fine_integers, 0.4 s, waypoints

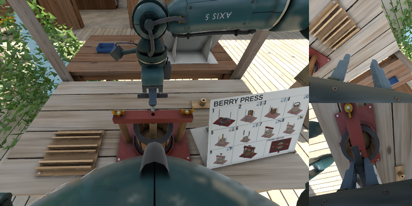R 377 5 300, 0 0 -100, 100 2 0, 17. L 337 461 344, 34 0 -94, 72 64 26, 46. Base. Head 0 49. Camera 108 0 580, 66 0 -75, 0 -100 0
37705,526,30017,21939,22444,-14,1724,33715,46087,34427,11900,25536,2123,4567,0,0,0,1,8477

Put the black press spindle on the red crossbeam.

37705,526,29417,21978,22410,1,12,33683,46075,34467,11899,25532,2124,4567,-26,-28,-3,0,8469
